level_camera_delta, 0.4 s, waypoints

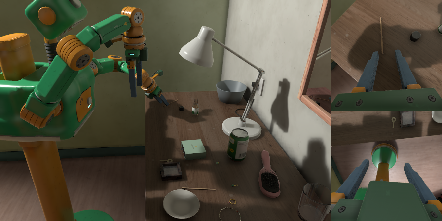R -99 356 807, 0 100 0, -12 0 -99, 80. L -14 604 1186, 42 79 44, 72 0 -69, 36. Camera 640, 0 48 88, 100 0 0

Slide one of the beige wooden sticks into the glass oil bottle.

R500500500500500500500 L506503521
